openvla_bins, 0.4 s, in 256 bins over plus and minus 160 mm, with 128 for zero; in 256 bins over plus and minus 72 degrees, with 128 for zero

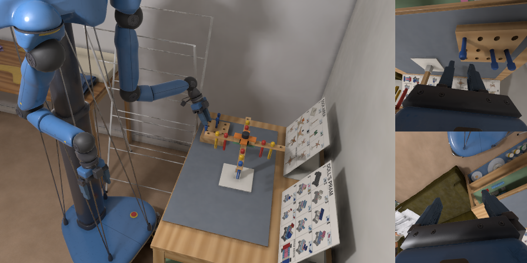R -398 223 1327, 4 83 56, 58 -48 66, 94. L 50 -57 1805, 40 85 35, 48 -52 71, 33. Base. Camera 2004, 7 -78 -63

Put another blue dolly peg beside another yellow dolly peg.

128 128 128 128 128 128 255 128 130 129 128 128 128 88 128 128 128
